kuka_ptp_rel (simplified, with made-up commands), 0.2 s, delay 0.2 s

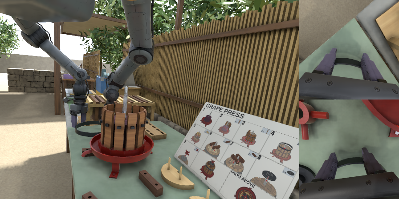R joints 54 -5 -102 46 -60 -20 50, 429 25 37, 0 -2 -100, -100 0 0, 60. L joints 60 33 -110 76 -50 -17 42, 426 239 37, 0 2 -100, 100 0 0, 60. Torso joints 565. Base. Camera -335 -479 396, 92 35 -18, 37 -93 9

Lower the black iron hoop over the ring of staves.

R: PTP_REL {A1 0.55, A2 0.73, A3 0.60, A4 1.92, A5 -1.11, A6 -0.49, A7 1.07}
R: GRIP(59.9)
L: PTP_REL {A1 0.66, A2 0.78, A3 0.39, A4 1.48, A5 -0.95, A6 -0.25, A7 0.55}
L: GRIP(59.8)
